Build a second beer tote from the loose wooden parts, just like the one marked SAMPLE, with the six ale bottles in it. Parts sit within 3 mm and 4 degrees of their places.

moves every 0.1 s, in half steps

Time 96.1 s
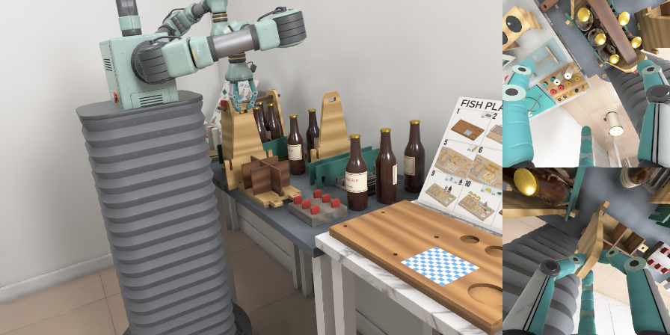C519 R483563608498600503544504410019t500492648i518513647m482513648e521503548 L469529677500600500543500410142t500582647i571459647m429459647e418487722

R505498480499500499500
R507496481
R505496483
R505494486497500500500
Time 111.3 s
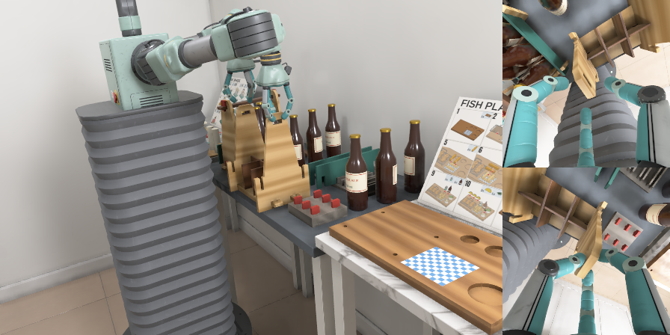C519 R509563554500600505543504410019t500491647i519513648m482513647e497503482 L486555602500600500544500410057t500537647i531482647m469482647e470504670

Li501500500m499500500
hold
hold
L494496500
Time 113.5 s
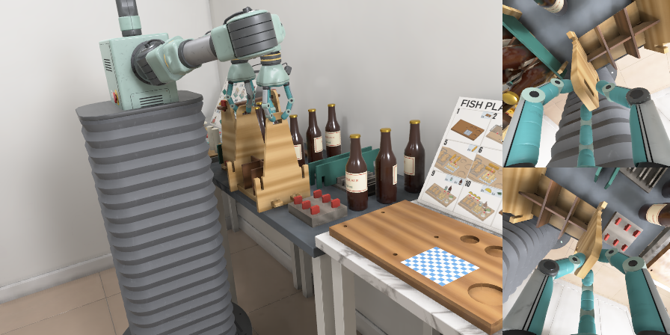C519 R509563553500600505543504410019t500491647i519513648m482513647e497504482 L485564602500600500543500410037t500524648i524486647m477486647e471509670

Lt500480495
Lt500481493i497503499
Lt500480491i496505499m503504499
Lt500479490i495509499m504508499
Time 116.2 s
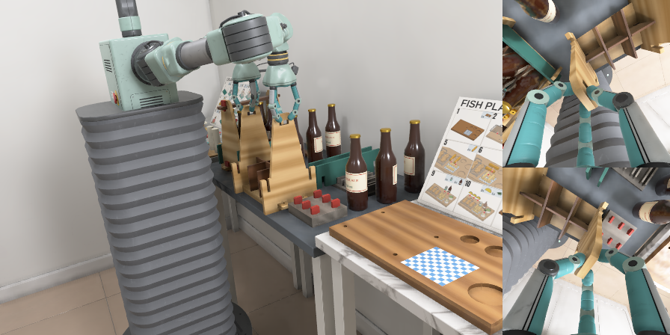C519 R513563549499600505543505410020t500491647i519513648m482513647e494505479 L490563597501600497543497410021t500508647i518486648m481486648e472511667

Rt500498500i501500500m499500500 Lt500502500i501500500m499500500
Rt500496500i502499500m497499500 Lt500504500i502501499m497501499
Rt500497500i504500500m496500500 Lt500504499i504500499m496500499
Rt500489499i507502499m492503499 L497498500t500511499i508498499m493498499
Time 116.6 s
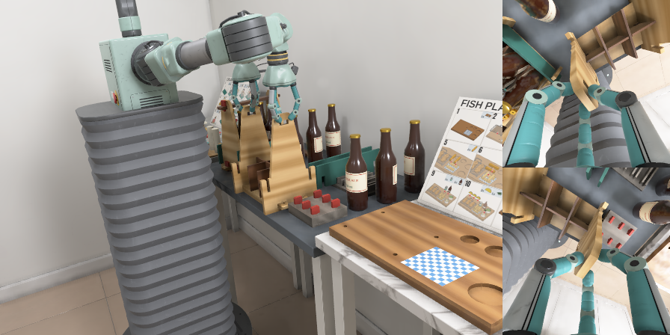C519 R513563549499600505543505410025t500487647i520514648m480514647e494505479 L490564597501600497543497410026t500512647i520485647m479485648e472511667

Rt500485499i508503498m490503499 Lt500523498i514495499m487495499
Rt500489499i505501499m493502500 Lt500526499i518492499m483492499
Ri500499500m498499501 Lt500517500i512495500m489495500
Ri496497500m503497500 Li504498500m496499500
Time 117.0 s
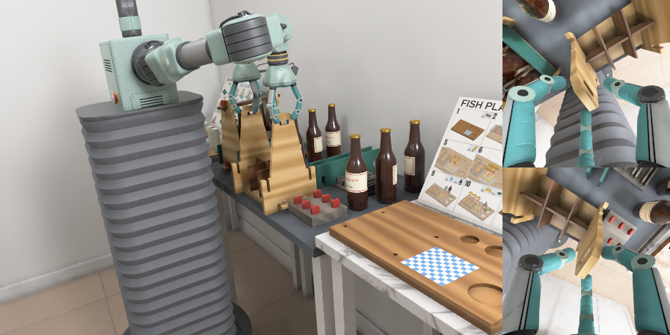C519 R513563549499600505543505410044t500474646i527516647m472517647e494505479 L490564597501600497543497410065t500538646i536478647m464479647e472511667

Rm505496500 Li498502500m502502500
hold
Rm503498500
Ri499499500
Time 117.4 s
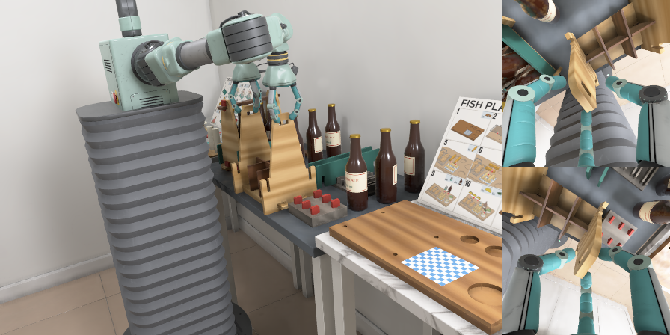C519 R513563549499600505543505410037t500474646i523514647m476513647e494505479 L490564597501600497543497410063t500539647i534480647m466480647e472511667

hold
hold
R497494500 L497494503
R500486497 L494490506
R503470494500504500500 L492472511
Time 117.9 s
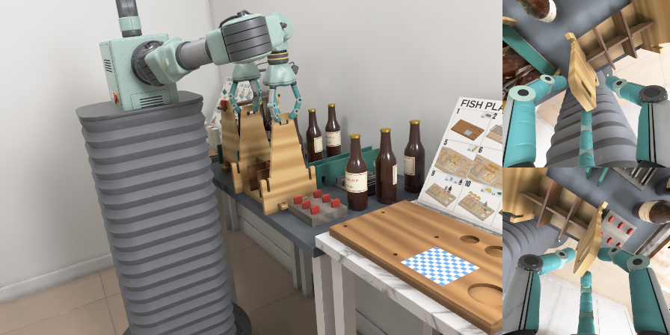C519 R514562548499600505543505410036t500474646i522513647m477513647e493505478 L490563597501600497543497410063t500539647i534480647m466480647e472510667

R504450493500512500500 L488450519
R507444493500522500500 L478440540
R513454493500532503500e499480501 L462448572
R520472491502540504500 L450464596
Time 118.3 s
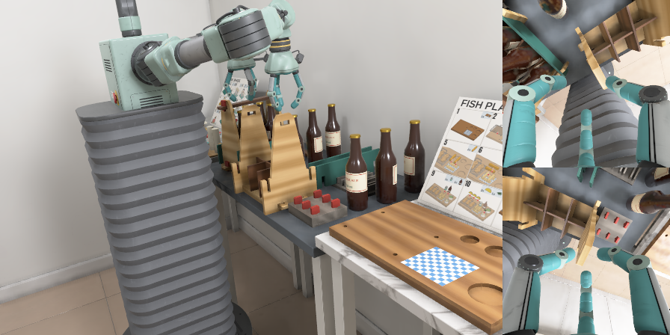C519 R516554546499600506529506404036t500474646i522513647m477513647e493503478 L486554606502600497543496410063t500539647i534480647m466480647e469504674

R525488491502544504500 L444478610e451494603
R528500491502546504500 L444488613501500501500e446502600
R531506488502546504500 L444492613e437504600
R531510488502544504500 L443492612e427502602
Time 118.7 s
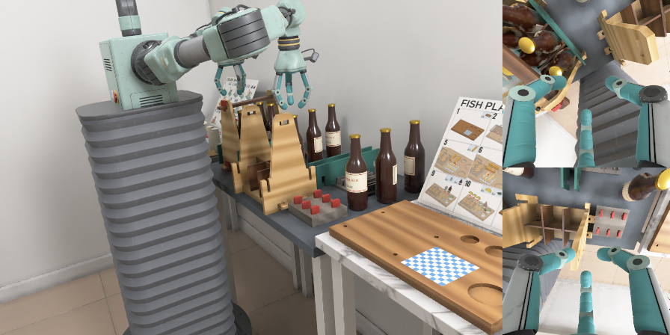C519 R522554545498600507500507400036t500474646i522513647m477513647e492503478 L476551627502600497543497410063t500539647i534480647m466480647e459504693

R531514488502544504500 L443492612e419502599
R530518492502544504500 L443492612
R528522494502546504500 L443494612
R528526497502546504500 L443492612
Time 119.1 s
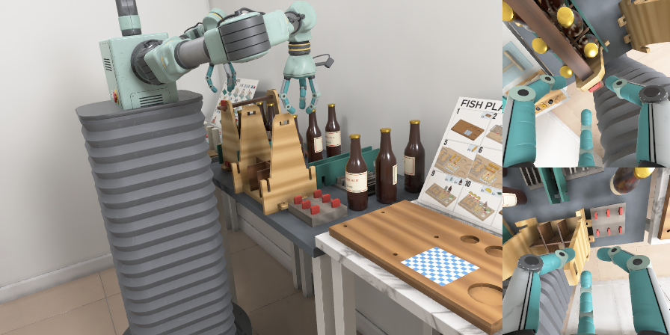C519 R528558543497600509472508404036t500474646i522513647m477513647e493505478 L466550647502600497543497410063t500539647i534480647m466480647e443504711

R527528495500544506500 L444492613
R525530494500544506500 L444492613
R524530495500544506500 L443492612
R521532495502544504500 L444490610
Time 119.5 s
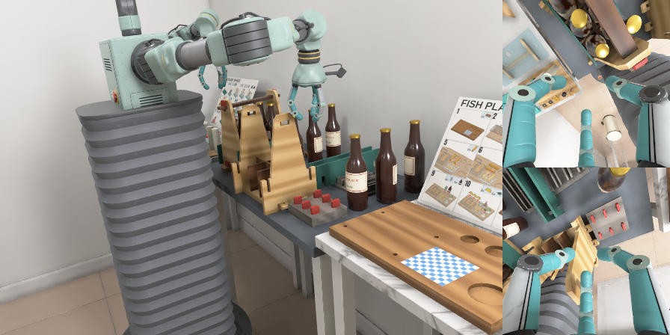C519 R533564542495599511446507416036t500474646i522513647m477513647e494507478 L457549668502600497543497410063t500539647i534480647m466480647e420503725

R518532495500544506500 L444490610
R515534495500546506500 L443492612
R514536497500546506500 L443494612
R511538497500544506500 L448496600
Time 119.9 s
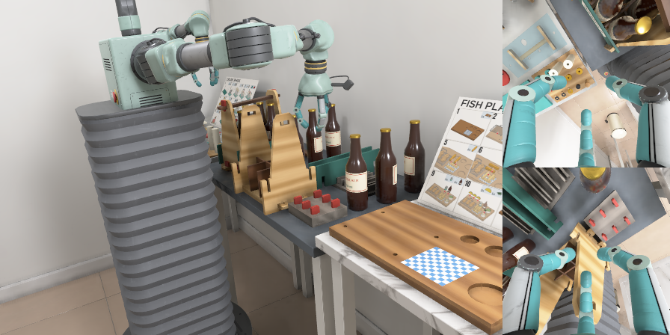C519 R536571541495599512424504435036t500474646i522513647m477513647e495509479 L447548688502600497543497410063t500539647i534480647m466480647e395503732

R508540494500544506500 L458500582
R506540494500544506500 L470500554
R501542493499544507500 L485500527
R498542493500544508500 L495498509
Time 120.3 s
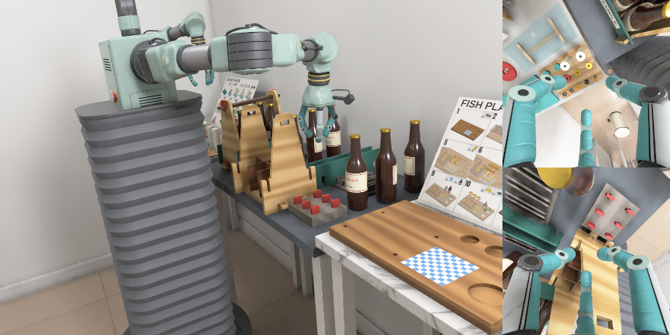C519 R537579540494599514409500458036t500474646i522513647m477513647e495512479 L442549698501600497543497410063t500539647i534480647m466480647e382505733

R497542492500544508500
R494540492502546507500
R490540493499544507500
R487540493499544507500
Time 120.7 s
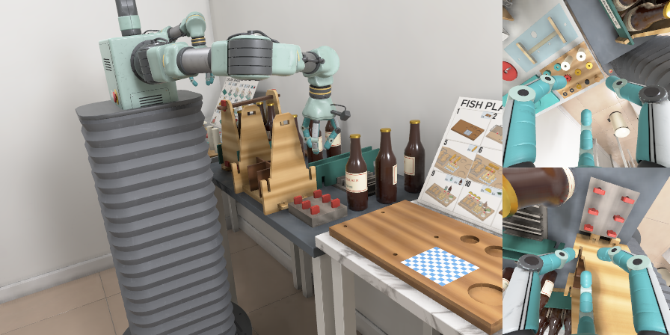C519 R537587539493599516401495486036t500474646i522513647m477513647e494515478 L443549698501600497543497410063t500539647i534480647m466480647e382505733

R487540493500544508500
R487538493500544508500
R486538492500544508500
R483538492499544510500e498504496
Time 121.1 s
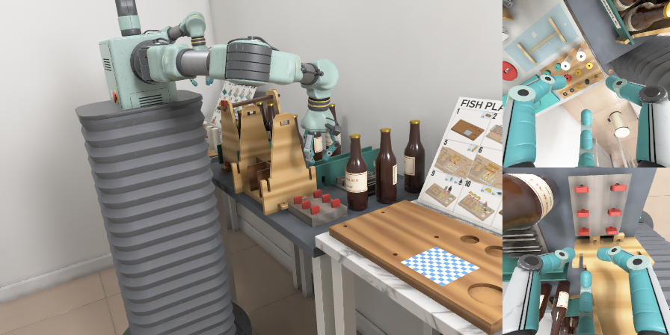C519 R534595538492598518401489514036t500474646i522513647m477513647e493518477 L443549698501600497543497410063t500539647i534480647m466480647e382505733

R480538492499544510500
R479536491499544510500
R479534491499544510500
R476534491499544510500
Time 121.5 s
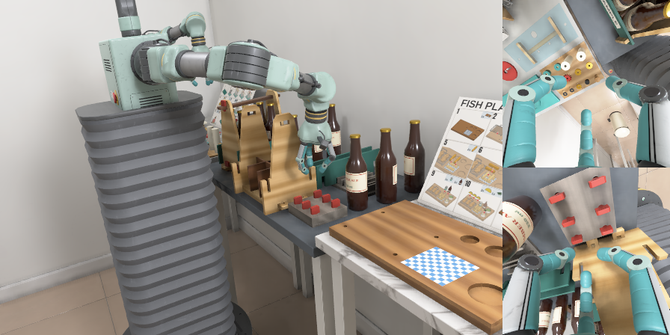C519 R531602536491598519410483540036t500474646i522513647m477513647e492519476 L443549698501600497543497410063t500539647i534480647m466480647e382505733

R476534491499544510500
R474532489497544509500
R474530486499544510500
R473530488499544510500
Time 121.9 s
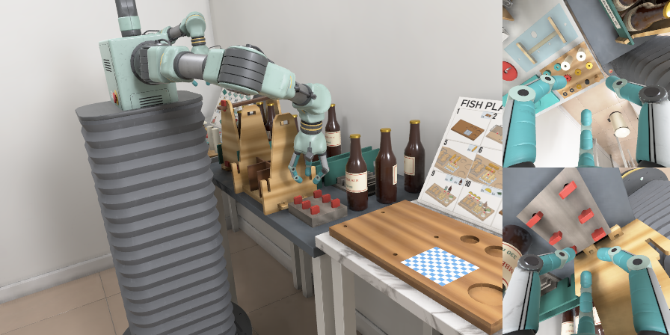C519 R527608534490597521426479564036t500474646i522513647m477513647e490521474 L443549698501600497543497410063t500539647i534480647m466480647e382505733

R473528488497544511500
R473526488497544511500
R473524488497542511500
R477520489499538510500
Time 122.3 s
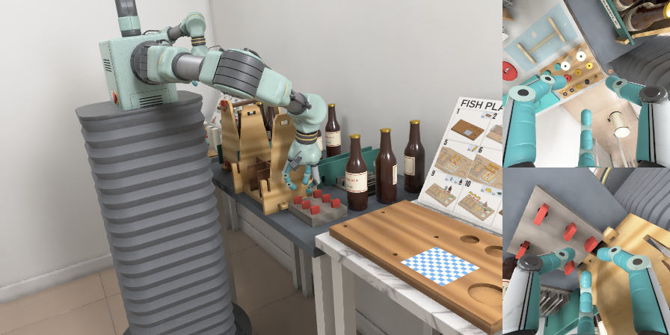C519 R522614532489597523448475582036t500474646i522513647m477513647e488523473 L443549698501600497543497410063t500539647i534480647m466480647e382505733

R480514492499530507500
R489506495499520504500
R491502497
hold
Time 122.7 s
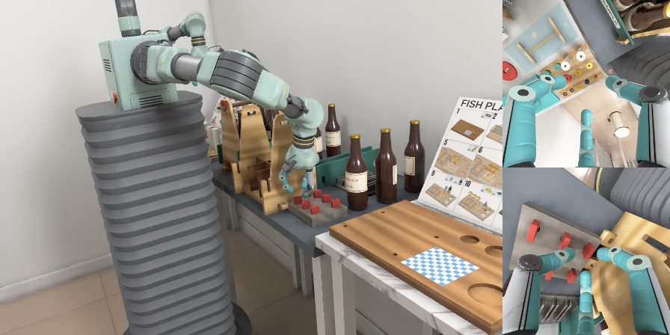C519 R520615531489597523458474587036t500474646i522513647m477513647e486523472 L442549697501600497543497410063t500539647i534480647m466480647e382505733

hold
hold
Rt500513501i502501500m498501500
Rt500523493
Rt500524490
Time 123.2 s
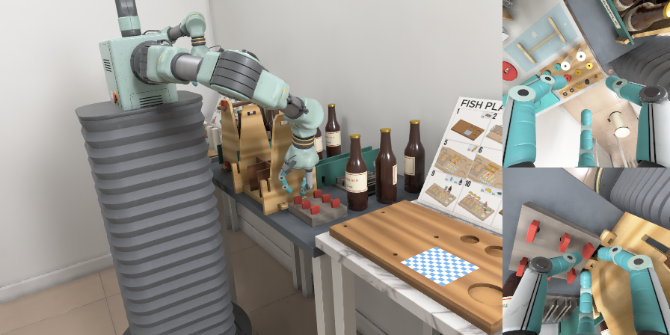C519 R520615531489597523458474587027t500490644i524514647m476514647e486523472 L443549698501600497543497410063t500539647i534480647m466480647e382505733

Rt500525486
Rt500520488
Rt500515491
Rt500508494
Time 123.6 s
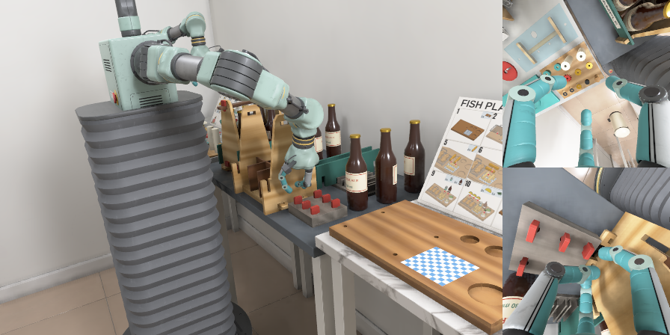C519 R520615531489597523458474587031t500514630i524514647m476514647e486523472 L443549698501600497543497410063t500539647i534480647m466480647e382505733

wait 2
Rt500501496
Rt500500497
Rt500500497
Rt500501497
R499500501t500498501
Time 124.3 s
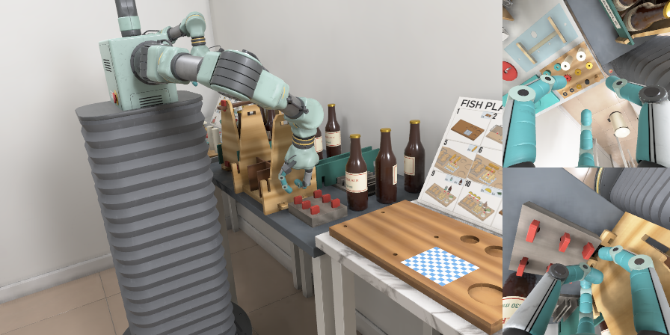C519 R520615531489597523458474587032t500516624i524514647m476514647e486523472 L443549698501600497543497410063t500539647i534480647m466480647e382505733

R499512501t500498501
R499526501t500499501
R497530500500498500500
R497528500t500500499
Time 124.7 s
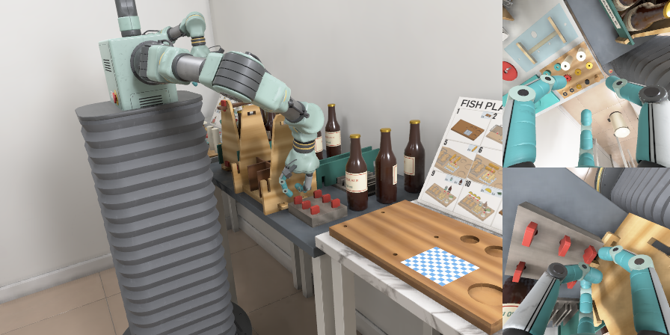C519 R520619532489597523458474587031t500515624i524514647m476514647e488525473 L443549698501600497543497410063t500539647i534480647m466480647e382505733

R499522499t500500499
R497520500t500500499
R499512499t500501499
Rt500501498
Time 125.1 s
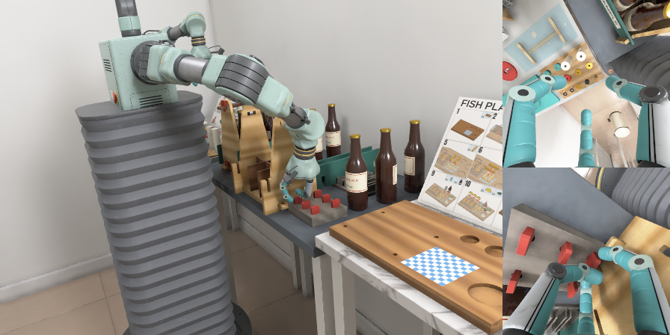C519 R520623532489597523458474587032t500515623i524514647m476514647e489526474 L443549698501600497543497410063t500539647i534480647m466480647e382505733

Rt500501498
hold
Rt500499500
Rt500499500i498499501m502499501
hold
Rt500500499
Ri498499500m502499500
Rm502499501
Rt500501499i498499501
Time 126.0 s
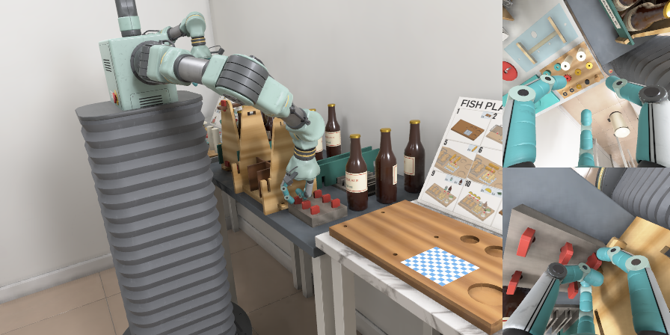C519 R520623532489597523458474587028t500516620i522513648m478512648e489526474 L443549698501600497543497410063t500539647i534480647m466480647e382505733

Rm502499500
Rt500501498i498499500m503498499
Ri497498499m504498499
Ri496498499
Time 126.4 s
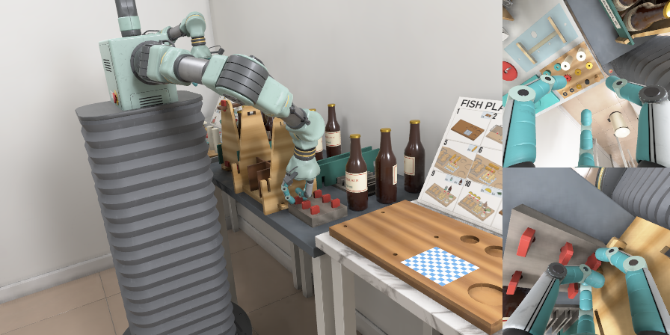C519 R520623532489597523458474587026t500517618i520512648m480511648e489526474 L443549698501600497543497410063t500539647i534480647m466480647e382505733

hold
Rm503499500
hold
Rt500501501m504499499
R497494500t500500502
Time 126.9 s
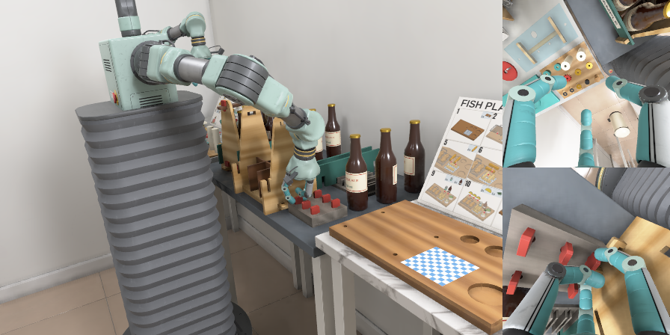C519 R520623532489597523458474587025t500517619i520511648m481510648e489526474 L443549698501600497543497410063t500539647i534480647m466480647e382505733

R497472500
R500448503501500501500
R506434511506500503500
R513438527513500507500
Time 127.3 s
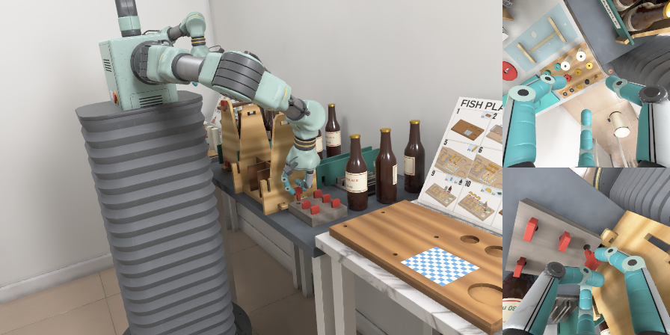C519 R521615533488596525458472586025t500517620i520511648m481510648e487524472 L442549697501600498543497410063t500539647i534480647m466480647e382505733

R524460548521500509500
R531488563527500512500e540508536 L497498500
R522520555523500511500
R508538535
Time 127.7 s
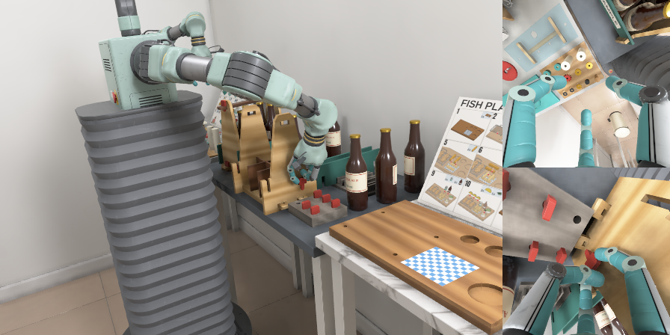C519 R526614543481590538460457581025t500517620i520511648m481510648e492525477 L443548698501600497543497410063t500539647i534480647m466480647e382505733

R497532514
hold
R496500499
hold
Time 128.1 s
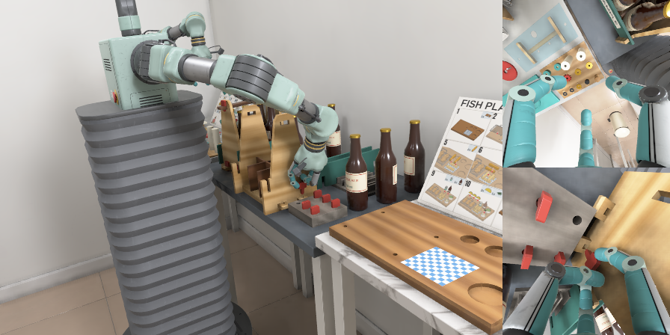C519 R525617544481590539461457581025t500517620i520511648m481510648e494527479 L442548697501600498543497410063t500539647i534480647m466480647e382505733

R497498500
hold
hold
R500498500
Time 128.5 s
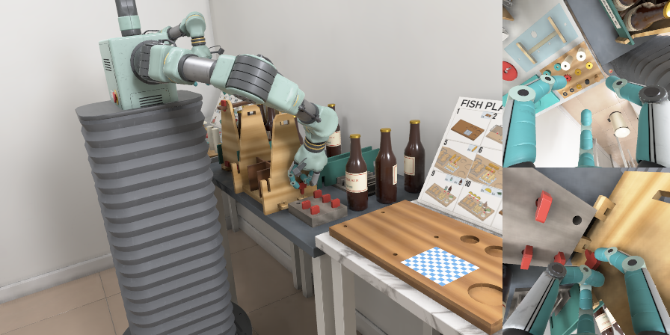C519 R525617544481590539461457581025t500517620i520511648m481510648e494527479 L443549698501600497543497410063t500539647i534480647m466480647e382505733

hold
hold
hold
R497508500506500503500
R497516500511502505500
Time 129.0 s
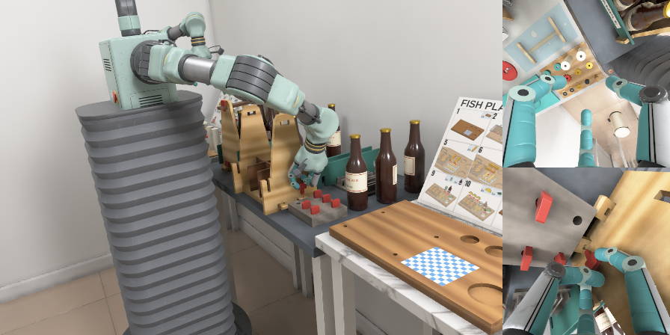C519 R525618544480589541461455580025t500517620i520511648m481510648e494527479 L442548698501600497543497410063t500539647i534480647m466480647e382505733

R497522500511502505500
R497518500
R497516500499500499500
R499510501494500497500
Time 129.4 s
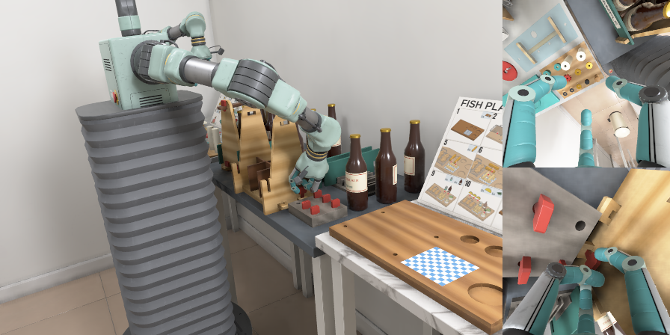C519 R525622544479588543462452579025t500517620i520511648m481510648e494530480 L442548697501600498543497410063t500539647i534480647m466480647e382505733

R499506501494500497500
R499500501497500497500
hold
hold
